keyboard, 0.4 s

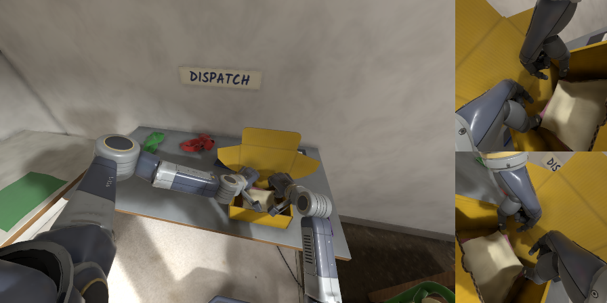R 189 578 401, 3 94 33, -35 -30 89, 15, tips 15 25 125, 15 68 125, 6 43 74, -10 40 66, -21 39 59. L 99 582 428, 9 94 33, -66 30 -68, 15, tips 15 -25 124, 16 -69 125, 6 -43 74, -10 -40 66, -21 -39 60. Base. Head 10 42. Camera 682, 0 67 74, 100 0 0

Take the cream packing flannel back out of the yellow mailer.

R> d4 r51 s30 k6 j1 L> a10 r45 s21 k5 j1 x1
